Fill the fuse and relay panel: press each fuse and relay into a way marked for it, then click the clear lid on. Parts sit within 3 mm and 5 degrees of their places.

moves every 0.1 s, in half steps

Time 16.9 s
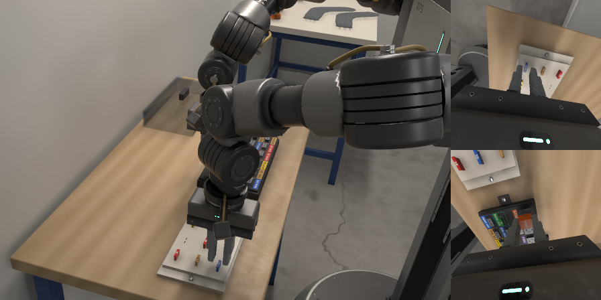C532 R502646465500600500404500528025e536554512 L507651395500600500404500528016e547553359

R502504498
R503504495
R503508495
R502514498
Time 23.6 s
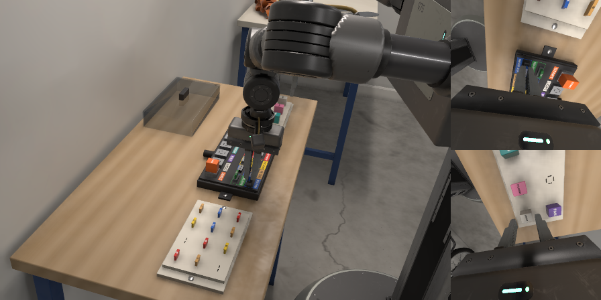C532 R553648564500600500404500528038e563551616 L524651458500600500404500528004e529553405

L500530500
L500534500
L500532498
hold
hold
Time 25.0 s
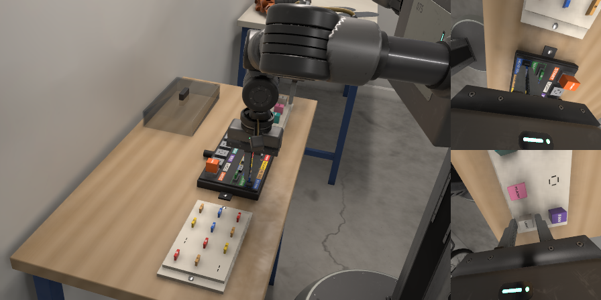C532 R553654564500600500404500528038e561555616 L523652458500600500404500528004e529554405

R500500500500500500462 L500498500500500500512
hold
hold
R500500500
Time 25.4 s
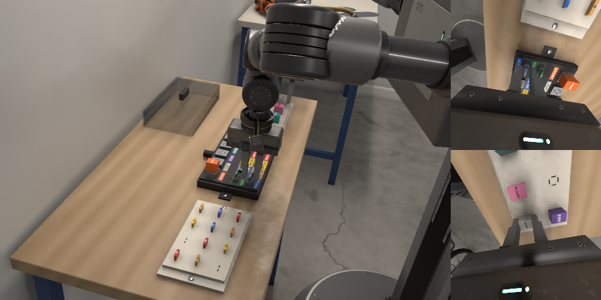C532 R553654564500600500404500528025e561555616 L523651458500600500404500528016e529554405

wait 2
R500490500 L500494498
R500472500e506474501 L500484498e502480500
R497458490e501462496 L499474496
R488454475e484460476 L497468490
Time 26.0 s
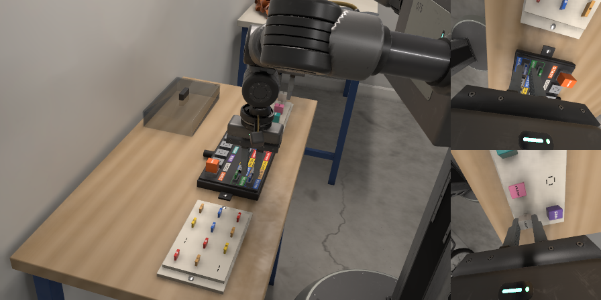C532 R553650564500600500404500528025e562551616 L523649458500600500404500528016e529551405

R478458457e468462462 L491470481
R465464438e454464446 L484478474
R457476425e443470429 L483490468
R451486412 L478496463
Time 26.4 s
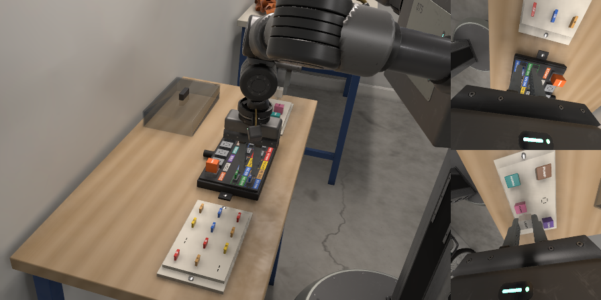C532 R547642552500600500404500528025e553544605 L521644453500600500404500528016e531547400

R448494404 L478498461
R445498401 L478500459
R448500403 L478500459
R448500404 L478500459
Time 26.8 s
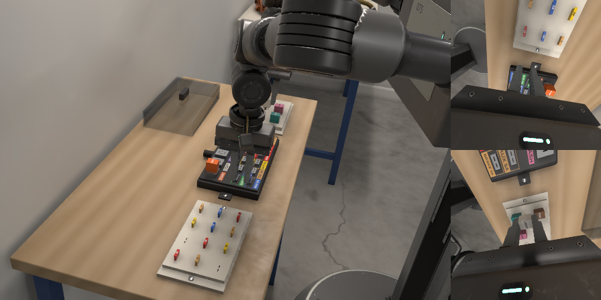C532 R537641534500600501404500528025e541543585 L517644446500600500404500528016e532547393

R448500404e462496404 L478500461
R446500403 L478500461
R446500403 L478500459
R446500405 L478500459
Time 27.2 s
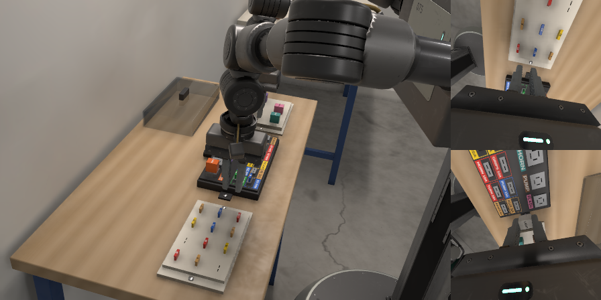C532 R525641512500600501404500528025e534543565 L512644437500600500404500528016e534548387

R446500405 L478500459
R446500403 L478500461
R448500403e493506396 L480506460
R448500404 L478516461
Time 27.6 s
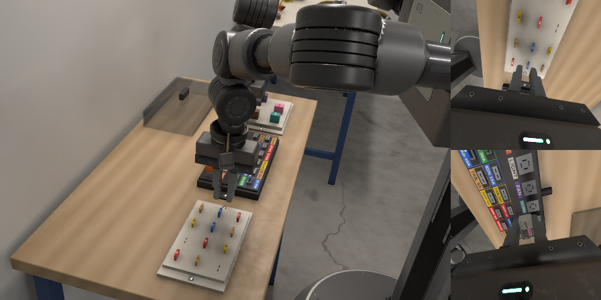C532 R516641495500600500404500528025e532545545 L508644430500600500404500528016e536548381

R451504412 L480524462
R459510429 L484526470e502512488
R468514448 L489524477e501512492
R479516467 L492522487e499512496
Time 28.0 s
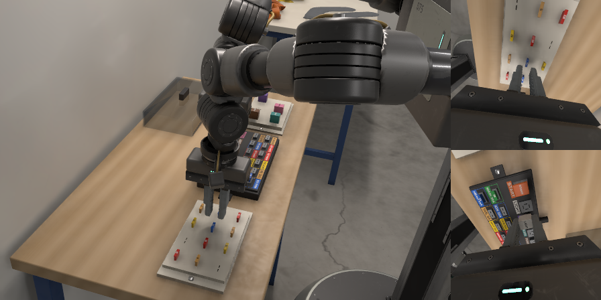C532 R506643477500600501404500528025e533549527 L504649422500600500404500528016e536551379

R489514479 L497516492e499512496
L497508496e500506498
hold
hold
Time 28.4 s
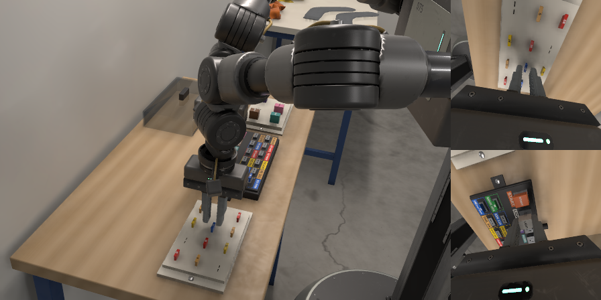C532 R505645474500600500404500528025e533551523 L504652421500600500404500528016e536552378

hold
hold
hold
R498506500
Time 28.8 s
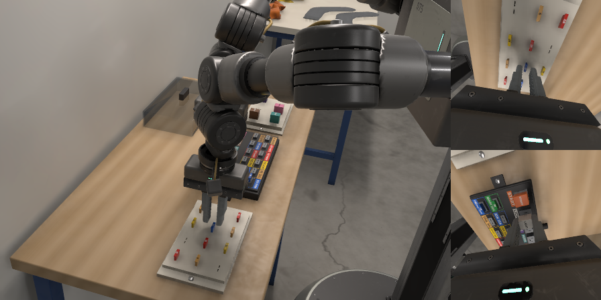C532 R505645474500600500404500528025e533551524 L504651421500600500404500528016e536552378

R498510500
R500510500
R502508500
R504506497
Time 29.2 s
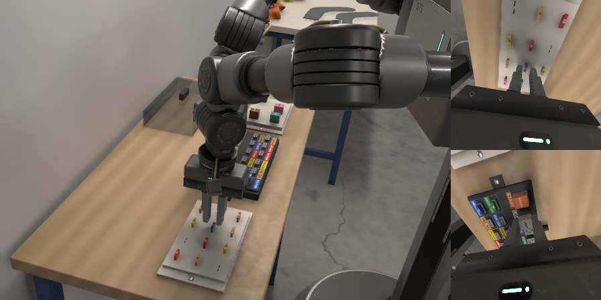C532 R505647474500600500404500528025e533552523 L504651421500600500404500528016e536552378

R503504495
R503508495
R502516498
R500522500
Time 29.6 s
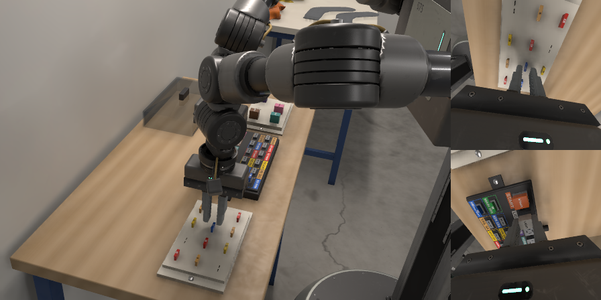C532 R505648474499600501404499528025e533553523 L504651421500600500404500528016e536552378

R500526500
R500532500
R500536500
R500536500 L496504501
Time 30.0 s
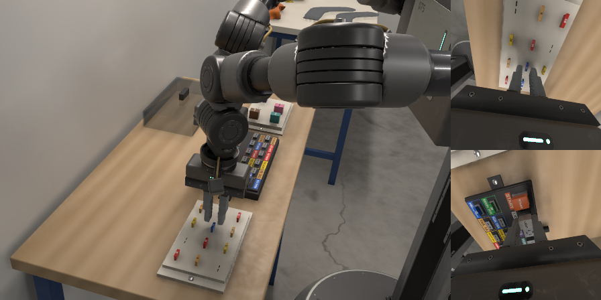C532 R505649474499600500404499528025e533554523 L504651421500600500404500528016e536552378

hold
hold
hold
R500522500 L496510499
R500516500 L496520499
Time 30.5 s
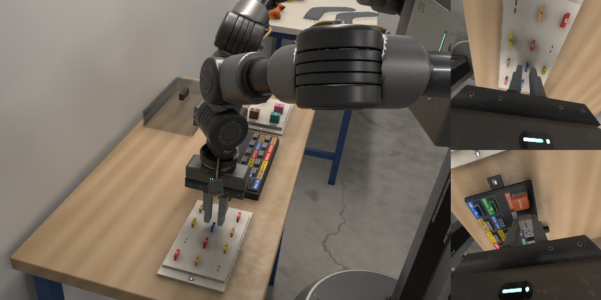C532 R505649474499600500404499528025e533554523 L504652421500600500404500528016e536553378

R500512500 L496524501
R500506500 L498520500
R500502500 L498512500
R500500500 L498508500
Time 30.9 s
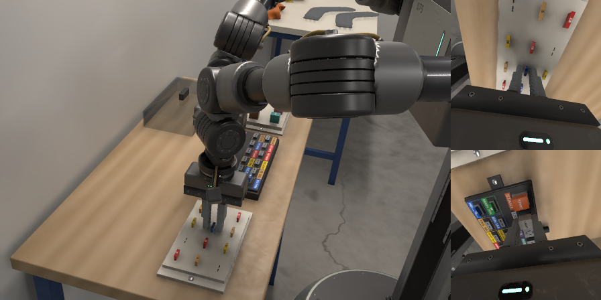C532 R505649474500600500404500528025e533554523 L504656421500600500404500528016e535555379

hold
hold
R500500500500500500513 L502500500500500502484
hold
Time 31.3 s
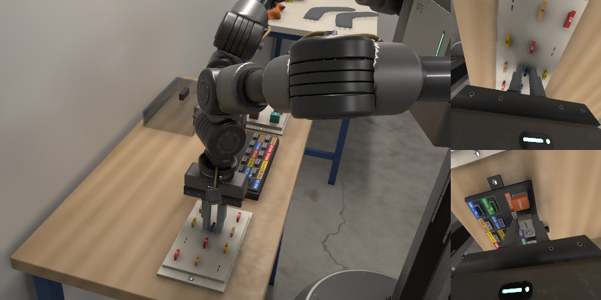C532 R505649474500600500404500528036e533554523 L504656421499600500404499528016e535556379

L500500500500500500500
L500500500
hold
hold
R500496500 L500498500
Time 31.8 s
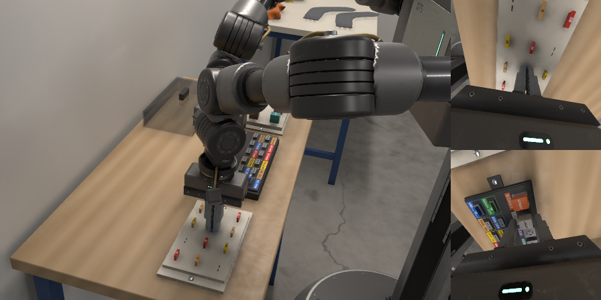C532 R505649474500600500404500528038e533554523 L504656421500600500404500528004e535556379

R500482500 L500486500
R502470502 L500472502
R507472517 L503460510
R515484536 L509456519
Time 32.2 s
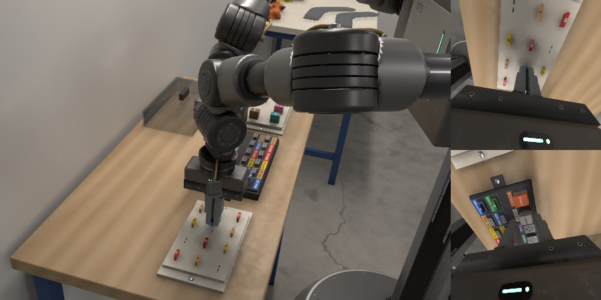C532 R505645475500600500404500528038e533551525 L504651422500600500404500528004e536553378

R520494558e493480564 L510460529e499470518
R527498573 L512466539e496474525
R533500588 L515478546e492480531
R538500596 L518488552e490492532
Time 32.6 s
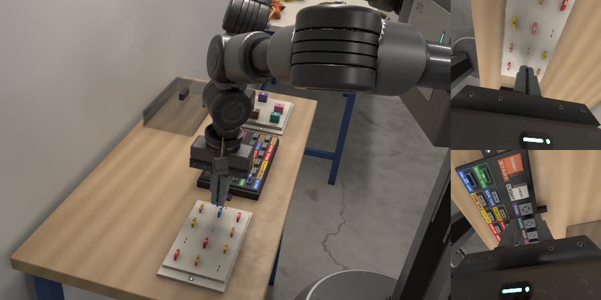C532 R510644489499600500404499528038e531547540 L506644429500600500404500528004e535547382

R539500599 L518494554
R539500601 L518498554
R539500601 L518500554
R539500601e522490598 L518502552
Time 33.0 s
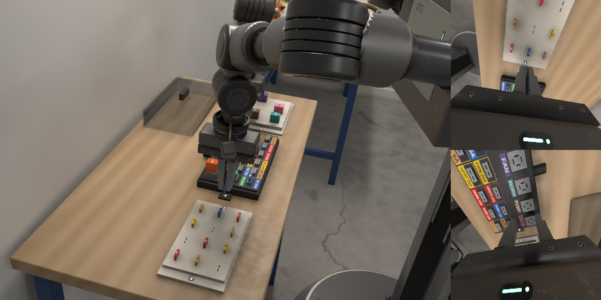C532 R518644509499600500404499528038e533546562 L509644440500600500404500528004e533548390

R539500601e528488597 L518500554
R539500599e532492596 L518500554
R539500601e538496598 L516500554
R539500601e544498597 L516500552
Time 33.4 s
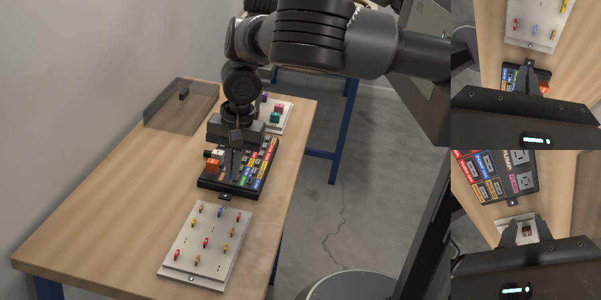C532 R525644530499600500404499528038e539544582 L513644451500600500404500528004e531548399

R537502604e550500594 L518500554
R537500602e556500591 L518500554
R539500601e564502592 L518504554
R538500598e567506585 L517510550
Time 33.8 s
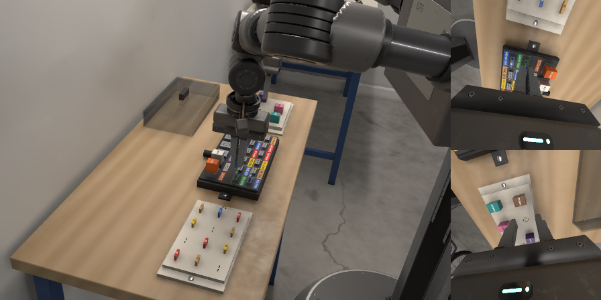C532 R533644551500600500404500528038e550544601 L516644462500600500404500528004e529549408

R533506586e563510576 L514512542
R526514567 L511514535
R519518546e534526540 L508516525
R510518529e522532529 L504516516
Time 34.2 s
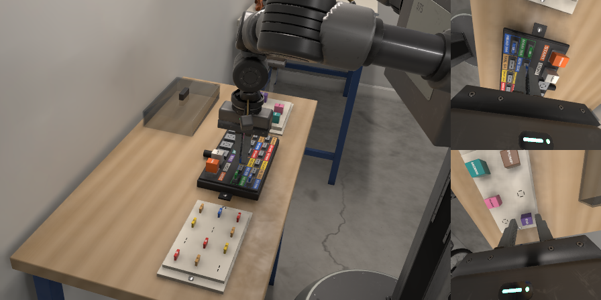C532 R538646565500600500404500528038e561548614 L518647469500600500404500528004e528551415

R506512515e512526516
R503506506 L500504502
hold
hold
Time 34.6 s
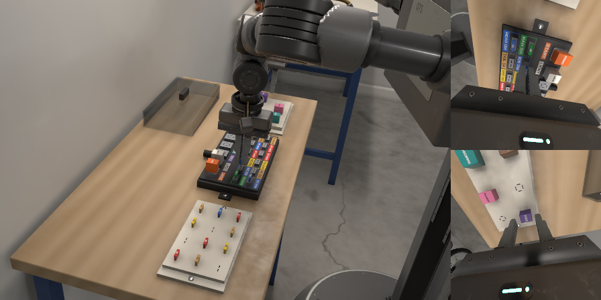C532 R539648568500600500404500528038e563551616 L519648470500600500404500528004e528552416

hold
L500506500
L500510500
L500512500
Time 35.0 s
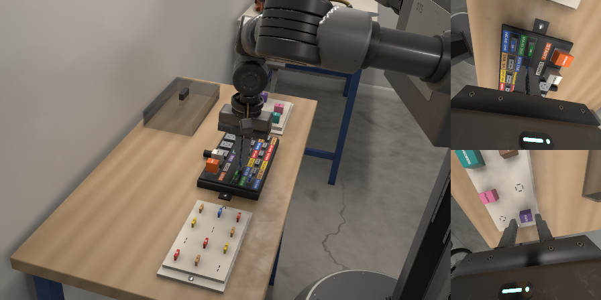C532 R539648568500600500404500528038e563551616 L519649470500600500404500528004e528553417

L500512498
L500514498
L500518498
L500522500
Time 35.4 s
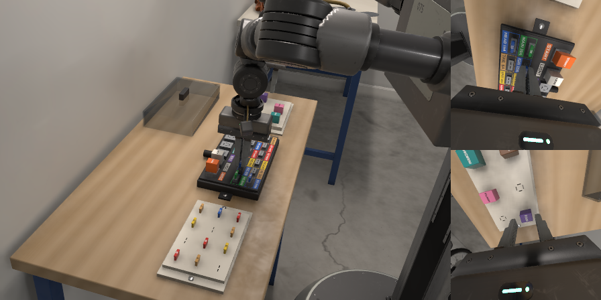C532 R539648568500600500404500528038e563551616 L519651470499600500404499528004e528554417

L500524500
L500528500
L500530500
L500528498
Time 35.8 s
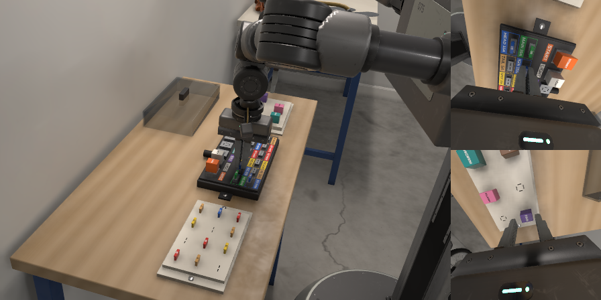C532 R539648568499600500404499528038e563551616 L519652470499600500404499528004e528555417

hold
hold
R494514501 L500522498
R496524501 L500516498
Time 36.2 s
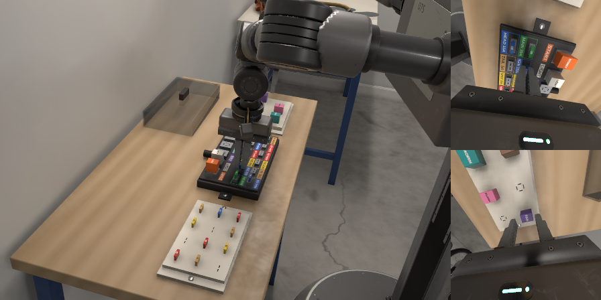C532 R539648568499600500404499528038e562552616 L519652470499600500404499528004e528555417

R496530501 L500512500
R498524498 L500506500
R498516498 L500502500
R500510500 L500500500
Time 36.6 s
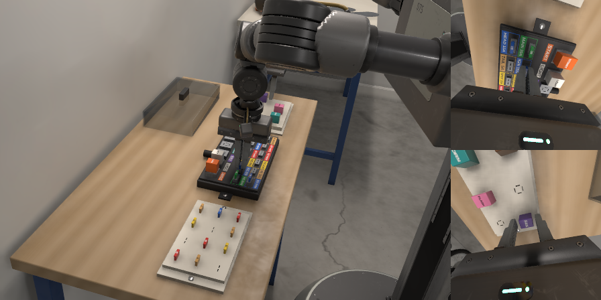C532 R539653568500600500404500528038e561555616 L519652470500600500404500528004e528555417

R500504500
hold
R500500500500500500462 L500498500500500500512
hold
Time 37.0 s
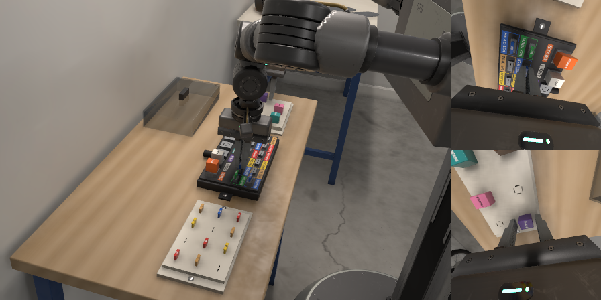C532 R539654568500600500404500528038e561555616 L519652470500600500404500528004e528555417

hold
hold
R500496500
R500482500 L500490498
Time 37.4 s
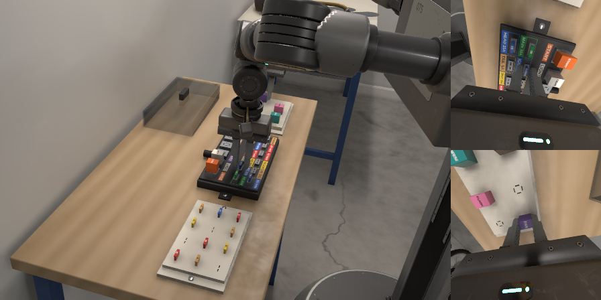C532 R539654568500600500404500528025e561555616 L519651470500600500404500528016e528555417

R499464496 L500478498
R493454481 L495468493e505468489
R487454464 L492468485e504470485
R480460444 L486474476
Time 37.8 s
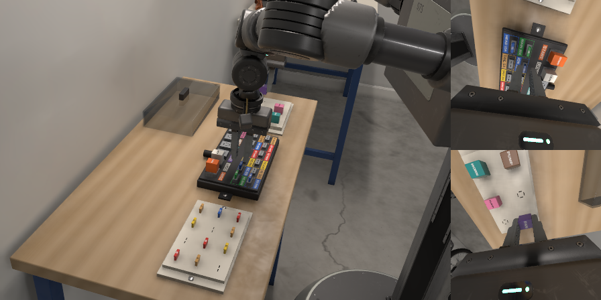C532 R537645563500600500404500528025e560550614 L517645469500600500404500528016e529550415

R472468429 L482484470
R465482414e441476428 L476492463
R462492402e435482414 L474496457
R463498398e436492408 L473500455
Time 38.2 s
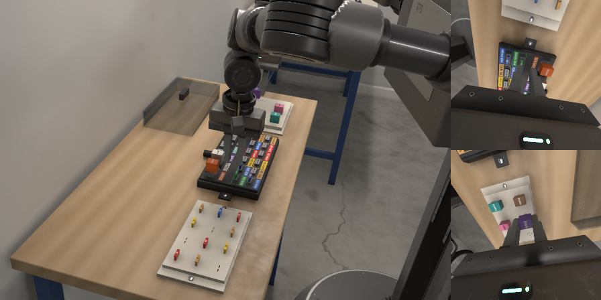C532 R530641545500600500404500528025e549545599 L513644461500600500404500528016e529548409

R461500395e440502406 L474500457
R461500397e448502406 L476502457
R461500399e456500403 L474500457
R461500399e462500402 L474500457
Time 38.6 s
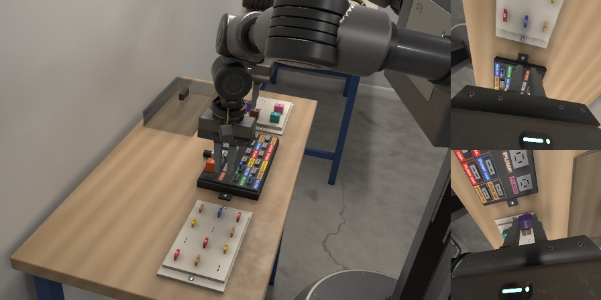C532 R523641524500600501404500528025e538545579 L507644452500600500404500528016e530548402

R461500397 L474500457
R461500397 L474500457
R461500399498498500500 L474502457
R461500399 L474510457
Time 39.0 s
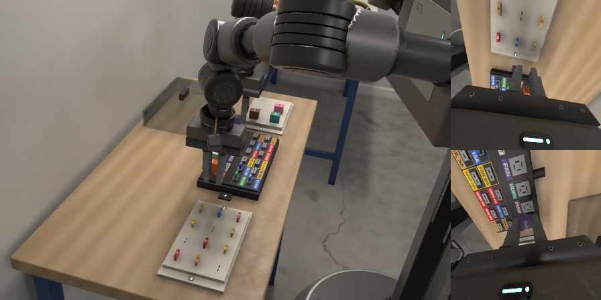C532 R515641503501600500404501528025e532547558 L502644443500600500404500528016e531548396

R462502402 L476520459
R467506414e495508408 L479526465
R474512433 L484526472
R481514454 L489524481
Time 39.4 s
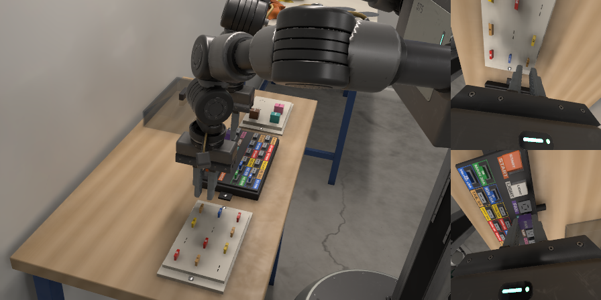C532 R509643486501600500404501528025e531549540 L498649436500600500404500528016e531552393

R488516471 L492520489
R494510487 L495512495
hold
R500500500 L500500500
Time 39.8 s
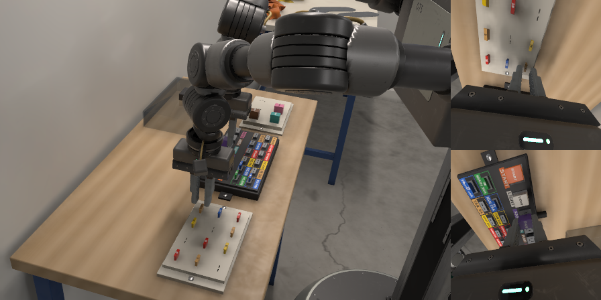C532 R508645484500600500404500528025e531551535 L497651435500600500404500528016e531554392

hold
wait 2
R500504500
R500510500500502500500
R500510500
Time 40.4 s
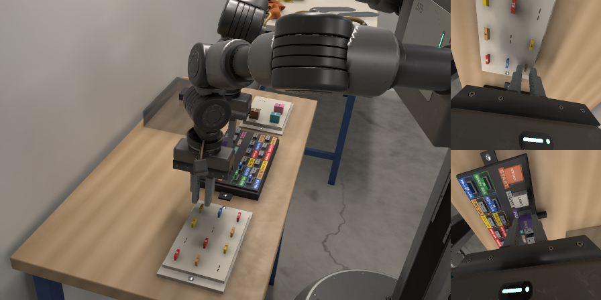C532 R508646484500600500404500528025e531552535 L497651435500600500404500528016e531554392

R500508500
R502504498
R503504495
R503508495
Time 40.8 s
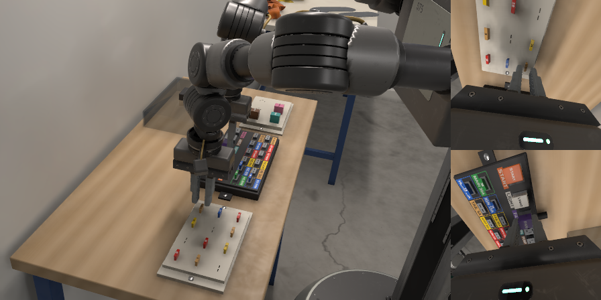C532 R508647484500600500404500529025e531553535 L497651435500600500404500528016e531554392

R502516498
R502522500
R500526500
R500530500
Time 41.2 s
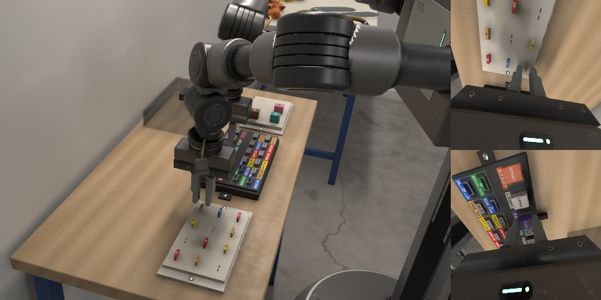C532 R508648484499600500404499529025e531553535 L498651435500600500404500528016e531554392

R500536500
R500536500
hold
hold
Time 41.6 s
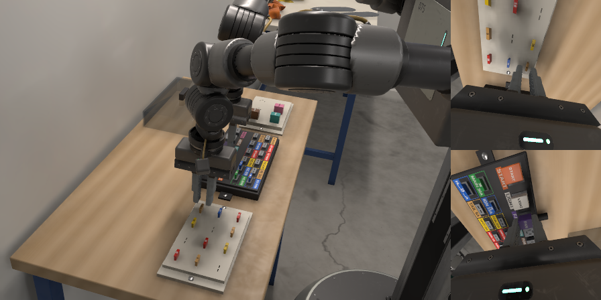C532 R508649484499600500404499529025e531554535 L498651435499600500404500528016e531554392

hold
hold
R500522500 L496510499
R500516500 L496520499
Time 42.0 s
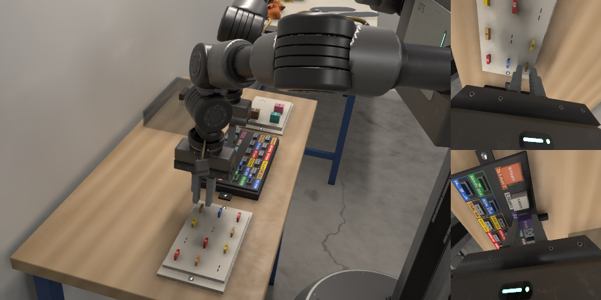C532 R508649484500600500404500529025e531555534 L498652435500600500404500528016e531554392

R500510500 L498524500
R500506500 L498520500
R500502500 L498514500
R500500500 L498508500
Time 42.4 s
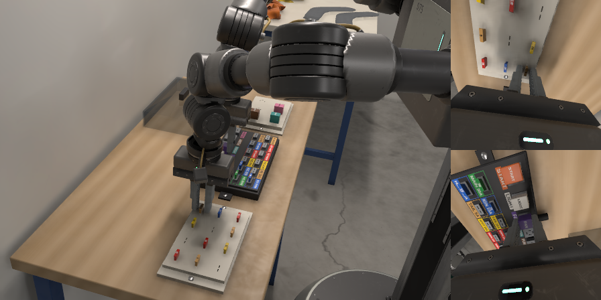C532 R508649484500600500404500529025e531554535 L497656435500600500404500528016e531557393

R500498500 L500504500
hold
hold
R500498500500500500513 L500500500500500500484
hold
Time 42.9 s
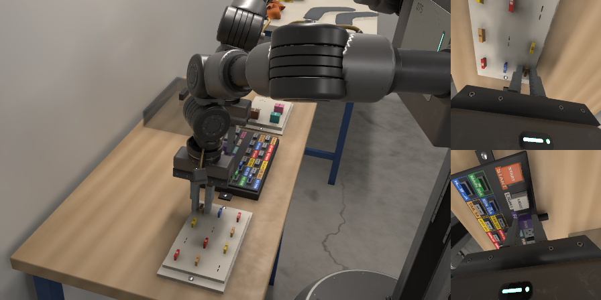C532 R508649484500600500404500528025e531554535 L497656435500600500404500528016e531557393

hold
hold
hold
hold
R500498500 L500498500
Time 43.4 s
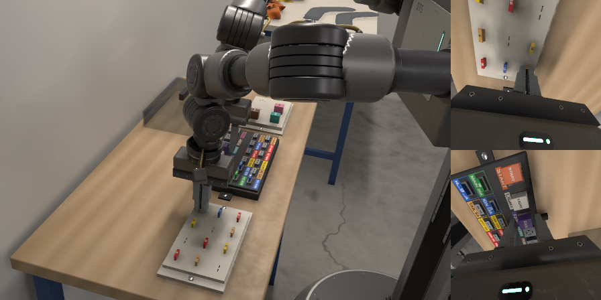C532 R508649484500600500404500529038e531554535 L497656435500600500404500528004e530557393

R500484500 L500486500e502484500
R502470502 L502472502
R512472514 L510460511
R524484529e501478534 L519456519
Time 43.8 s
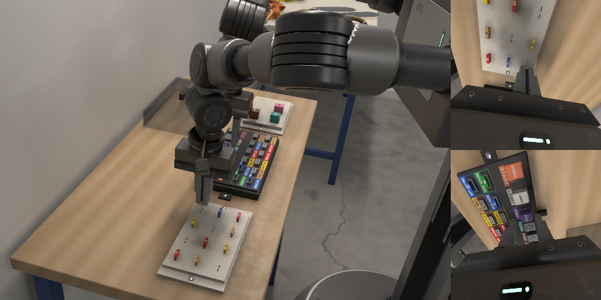C532 R509644485500600500404500529038e531551536 L498650436500600500404500528004e531553393

R535496547 L527458530
R543498560 L534468538
R553500573 L541478547
R558500579 L546488550
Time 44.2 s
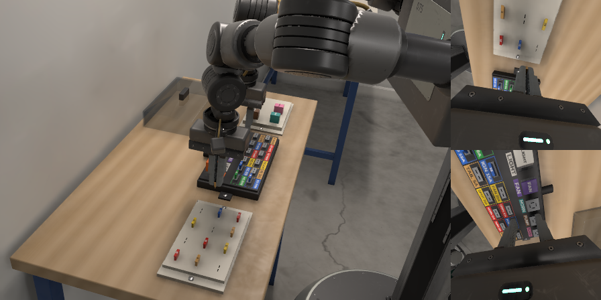C532 R517644496500600500404500529038e531549550 L504645443500600500404500528004e531549395

R560500582 L548494554
R563500584e517492587 L548498554
R563500586e521490586 L550500553
R563500586e524494583 L548502552
